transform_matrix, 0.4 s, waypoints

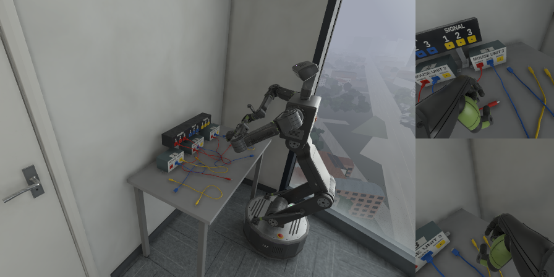R 480 -192 896, 60 22 -77, 34 -94 0, 11, tips 17 29 106, 18 65 108, 7 44 74, -10 40 66, -22 39 60. L 470 1 810, 4 -40 -91, -100 -7 -1, 12, tips 17 -28 107, 18 -66 108, 6 -44 74, -10 -41 66, -21 -39 59. Base. Camera -102 1433 1609, 43 -78 -46, -86 -51 5
right matrix: 0.721 0.344 0.602 0.480 0.263 -0.939 0.222 -0.192 0.641 -0.002 -0.767 0.896; gripper: 0.011; thumb: 0.017 0.029 0.106; index: 0.018 0.065 0.108; middle: 0.007 0.044 0.074; ring: -0.010 0.040 0.066; little: -0.022 0.039 0.060
left matrix: 0.066 -0.997 0.035 0.470 -0.912 -0.074 -0.404 0.001 0.406 -0.006 -0.914 0.810; gripper: 0.012; thumb: 0.017 -0.028 0.107; index: 0.018 -0.066 0.108; middle: 0.006 -0.044 0.074; ring: -0.010 -0.041 0.066; little: -0.021 -0.039 0.059
base: 0.000 0.000 0.000

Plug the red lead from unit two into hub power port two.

right matrix: 0.721 0.344 0.602 0.481 0.264 -0.939 0.221 -0.192 0.641 -0.001 -0.768 0.896; gripper: 0.010; middle: 0.007 0.044 0.075; ring: -0.010 0.041 0.066; little: -0.021 0.039 0.059
left matrix: 0.068 -0.997 0.037 0.470 -0.911 -0.077 -0.406 0.001 0.408 -0.006 -0.913 0.784; thumb: 0.018 -0.027 0.107; index: 0.018 -0.065 0.108
